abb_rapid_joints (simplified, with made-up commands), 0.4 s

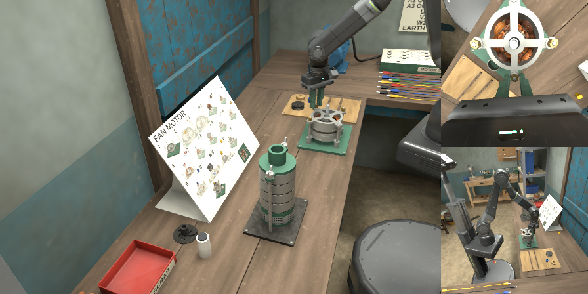R joints -28 35 99 0 46 -133, 471 150 121, -1 0 -100, 32 95 0, 21. Torso joints 470. Base. Camera -145 1156 726, 63 -54 -56, -69 -72 -9
MoveAbsJ [-28.4,35.1,98.6,0.5,46.5,-133.5], v10, fine, tool0;
g_MoveTo 20.7;
Set_torso [470.0];
Set_base [0.0,0.0,0.0];

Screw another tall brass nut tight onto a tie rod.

MoveAbsJ [-28.5,35.1,98.7,0.2,46.2,-133.2], v10, fine, tool0;
g_MoveTo 0.0;
Set_base [-0.1,0.1,0.0];
